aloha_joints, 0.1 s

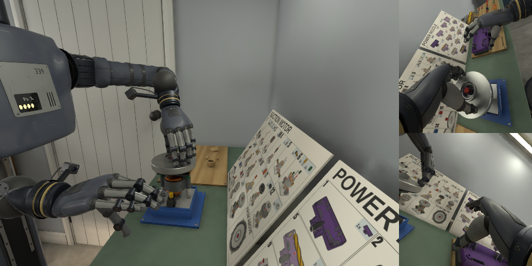R joints -30 12 -23 138 -50 -29 52, 412 -125 126, 76 11 -64, 65 -3 76, 96, tips 15 -12 123, 21 106 124, 4 106 125, -13 107 122, -28 104 102. L joints 84 52 -91 127 71 -51 19, 424 74 161, 3 -2 -100, -48 87 -3, 85, tips 14 4 125, 21 -98 125, 4 -94 125, -12 -99 121, -28 -99 105. Torso joints 750. Base. Camera 561 -421 372, -12 95 -28, 99 12 -1
[1.460, 0.905, -1.589, 2.223, 1.234, -0.885, 0.333, 0.88, 0.014, 0.004, 0.125, 0.021, -0.098, 0.125, 0.004, -0.094, 0.125, -0.012, -0.099, 0.121, -0.028, -0.099, 0.105, -0.518, 0.212, -0.397, 2.413, -0.878, -0.500, 0.906, 1.00, 0.015, -0.012, 0.123, 0.021, 0.106, 0.124, 0.004, 0.106, 0.125, -0.013, 0.107, 0.122, -0.028, 0.104, 0.102, 0.750, 0.000, 0.000, 0.000]

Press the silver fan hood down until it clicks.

[1.452, 0.918, -1.590, 2.227, 1.242, -0.878, 0.323, 0.99, 0.016, 0.009, 0.124, 0.021, -0.099, 0.126, 0.004, -0.103, 0.126, -0.013, -0.100, 0.121, -0.028, -0.099, 0.105, -0.512, 0.215, -0.400, 2.416, -0.872, -0.510, 0.900, 1.00, 0.015, -0.012, 0.123, 0.021, 0.106, 0.124, 0.004, 0.106, 0.125, -0.013, 0.107, 0.122, -0.028, 0.104, 0.102, 0.749, 0.000, 0.000, 0.001]
